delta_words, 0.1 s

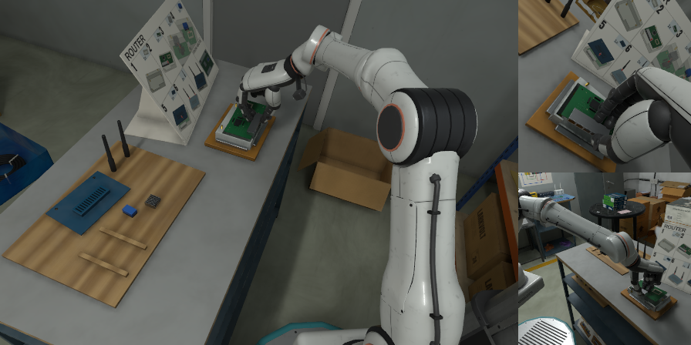R 64 645 801, 3 99 12, -95 -1 32, 17, tips 21 47 176, 33 85 178, 9 85 177, -14 60 80, -31 60 72. Camera 726, 8 74 67, 99 -11 0

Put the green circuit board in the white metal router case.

R down 4 tipaway 0 close 14t501517495i499491497m500492496r500500500l501500500
